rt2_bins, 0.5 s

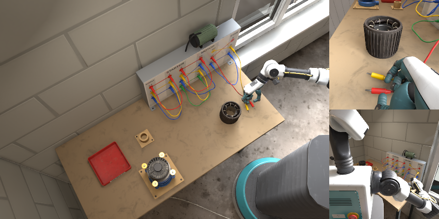R 376 -357 10, -21 49 -85, 92 39 0, 11, tips 17 28 106, 17 66 108, 6 43 74, -10 40 66, -21 39 60. Base. Camera 642 347 1418, 13 -37 -92, -97 -23 -5

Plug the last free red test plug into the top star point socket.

0 124 132 118 126 127 127 223 128 128 128 128 128 128 128 128 128 128 129 129 128 128 128 128 128 128
